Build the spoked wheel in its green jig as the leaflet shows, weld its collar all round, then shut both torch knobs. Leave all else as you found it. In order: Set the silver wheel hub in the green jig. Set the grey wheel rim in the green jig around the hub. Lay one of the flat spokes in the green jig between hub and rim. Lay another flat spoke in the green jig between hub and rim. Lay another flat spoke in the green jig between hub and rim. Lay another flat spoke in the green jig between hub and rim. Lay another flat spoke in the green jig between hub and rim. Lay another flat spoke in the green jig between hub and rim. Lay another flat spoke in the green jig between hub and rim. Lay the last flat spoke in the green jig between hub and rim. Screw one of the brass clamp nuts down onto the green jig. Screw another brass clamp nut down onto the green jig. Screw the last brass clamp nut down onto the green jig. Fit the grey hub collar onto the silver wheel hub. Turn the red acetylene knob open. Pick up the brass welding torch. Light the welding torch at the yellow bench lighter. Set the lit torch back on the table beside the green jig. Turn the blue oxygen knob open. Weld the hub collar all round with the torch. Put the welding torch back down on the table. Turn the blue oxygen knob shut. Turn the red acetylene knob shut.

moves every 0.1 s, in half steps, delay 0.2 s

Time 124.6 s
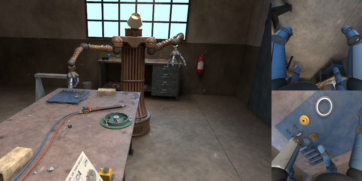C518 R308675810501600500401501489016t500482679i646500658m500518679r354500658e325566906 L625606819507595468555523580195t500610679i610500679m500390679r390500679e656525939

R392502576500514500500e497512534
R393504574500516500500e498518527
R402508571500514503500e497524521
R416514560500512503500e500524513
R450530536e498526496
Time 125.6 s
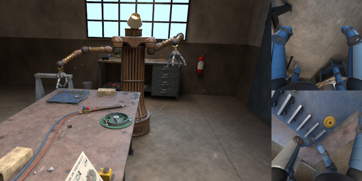C518 R266686840501600500400501509016t500482679i646500658m500518679r354500658e324578918 L625606819507595468555523580195t500610679i610500679m500390679r390500679e656525938

R502498501
hold
hold
hold
R504496501
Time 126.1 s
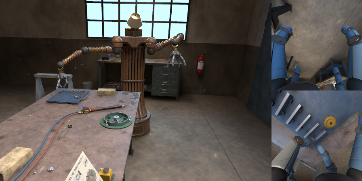C518 R266687840500600500400500509016t500482679i646500658m500518679r354500658e324579918 L625606819507595468555523580195t500610679i610500679m500390679r390500679e656525938

R504494501
hold
R502496501
hold
hold
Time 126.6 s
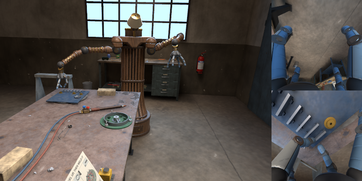C518 R266687840500600500400500509016t500482679i646500658m500518679r354500658e324578918 L625606819507595468555523580195t500610679i610500679m500390679r390500679e656525938

R500516503
R499534502
R499536502
R502528501
R504522501
R503516503
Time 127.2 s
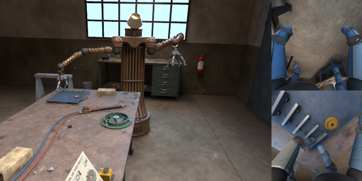C518 R266693840500600500400500509016t500482679i646500658m500518679r354500658e324583917 L625606819507595468555523580195t500610679i610500679m500390679r390500679e656525938

R500506503
hold
R502498501
Rt500503500m500498500
Rt500505500m500495500
Rt500505500
Rt500505500m500495500
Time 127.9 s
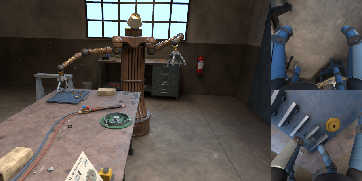C518 R266697840500600500400500509016t500483679i646500658m500518679r354500658e324586916 L625606819507595468555523580195t500610679i610500679m500390679r390500679e656525938

Rt500505500m500495500
Rm500495500
Rt500506496i499500501m500491495r501500501
Rt500515489i494500505m500477484r506500505
Rt500524482i492500506m500465472r508500506
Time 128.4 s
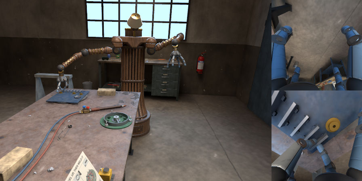C518 R266697840500600500400500509005t500489680i646500658m500513680r354500658e324586916 L625606819507595468555523580195t500610679i610500679m500390679r390500679e656525938

Rt500526481i492500506m500464470r508500506
Rt500525482i492500506m500464471r508500506
Ri492500506r508500506
Ri492500505r508500505
Ri492500505r508500505
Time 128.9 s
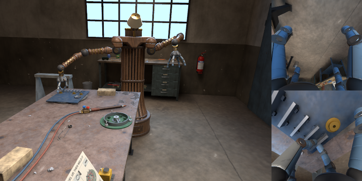C518 R266697840500600500400500509001t500490678i637500665m500511678r363500665e324586916 L625606819507595468555523580195t500610679i610500679m500390679r390500679e656525938

Ri492500505r508500505
R502494501i492500505r508500505
R502480501i491500505r509500505e500480500
R500462503i492500504r508500504
R500436503500502500500
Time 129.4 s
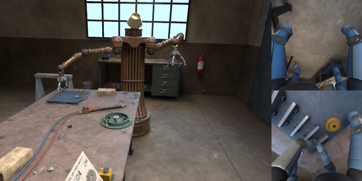C518 R266696840500600500400500509001t500490678i623500673m500511678r377500673e324584916 L625606819507595468555523580195t500610679i610500679m500390679r390500679e656525938

R503418503
R502410501e498448511 Le500498497
R502416501e500448506
R502434501
R502456501
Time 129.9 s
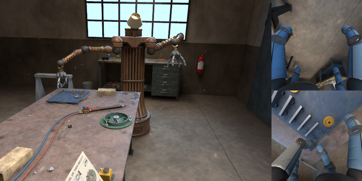C518 R266680840500600500400500510001t500490678i617500677m500511678r383500677e324574920 L625606819507595468555523580195t500610679i610500679m500390679r390500679e656524938

R502478501
R502492501
hold
hold
B500501500
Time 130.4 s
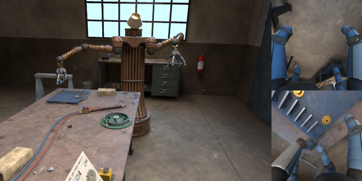C518 R266670840500600500400500510001t500490678i617500677m500511678r383500677e324568921 L625606819507595468555523580195t500610679i610500679m500390679r390500679e656524938

B501505499
B503514497
B505524495
B507533494
B509541492
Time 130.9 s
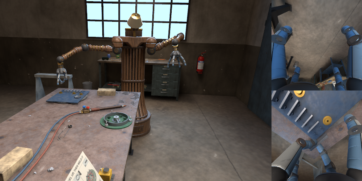C518 R267671840501600500401501510001t500490678i617500677m500511678r383500677e327568921 L626605818507595468555523580195t500610679i610500679m500390679r390500679e659524937

B510548490
B511554489
B513559488
B514563487
B514565487
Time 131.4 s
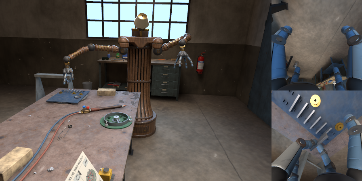C518 R289670845500600500401500514001t500490678i617500677m500511678r383500677e350568924 L647606811506595468558523578195t500610679i610500679m500390679r390500679e683525929

B514566487
B514565487
B513562487
B512558488
B511553490
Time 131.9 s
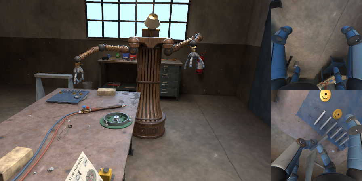C518 R320670850500600500402500519001t500490678i617500677m500511678r383500677e385568926 L677606798504595468562523575195t500610679i610500679m500390679r390500679e718524914

B510546491
B509538492
B507530494
B504522496
B502512497
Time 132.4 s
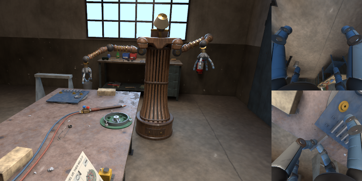C518 R345669853500600500403500522001t500490678i617500677m500511678r383500677e413568926 L699606787503595468565523573195t500610679i610500679m500390679r390500679e744524901

B502504499
B505501499
B511502498
B518504497
B524506497
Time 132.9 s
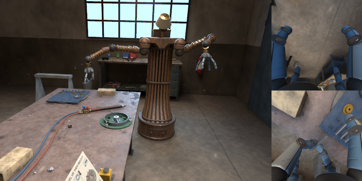C518 R350670853500600500403500523001t500490678i617500677m500511678r383500677e419568925 L703606784503595467565523572195t500610679i610500679m500390679r390500679e750524898

B529507496
B534508495
B539510495
B544511494
B548511493
